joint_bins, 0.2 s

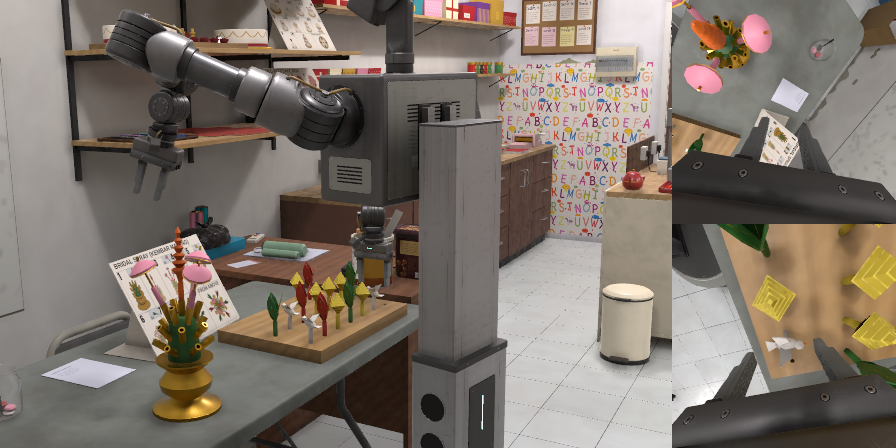R joints 74 46 -122 85 -46 -7 29, 465 -409 133, -1 0 -100, 99 17 -1, 79. L joints 124 40 -124 116 -73 0 102, 534 344 496, 28 16 -95, 81 50 32, 41. Torso joints 930. Base. Camera -1040 1421 769, 66 -73 -19, -74 -67 -2

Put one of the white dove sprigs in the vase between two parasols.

117 122 129 114 136 130 123 184 128 129 128 129 128 128 128 95 128 128 128 128
